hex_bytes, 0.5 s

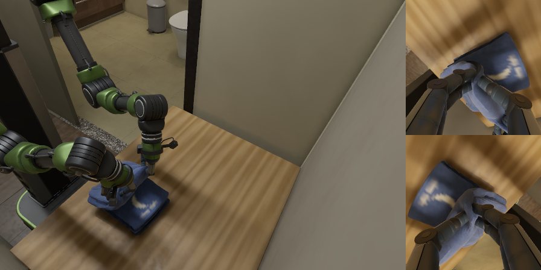R -203 737 414, -18 98 11, -97 -16 -16, 2, tips 0 -14 145, 12 4 148, -12 6 147. L -123 730 518, -18 98 11, 29 15 -95, 2, tips 0 14 145, 12 -4 148, -12 -6 148. Base. Camera 903, 7 73 68, 100 -9 0

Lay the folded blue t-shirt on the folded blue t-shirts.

8D17328B27A17A180FFFF8008008008008008008008008008B38F28C68567AF802FFF800800800800800800800800800800800800
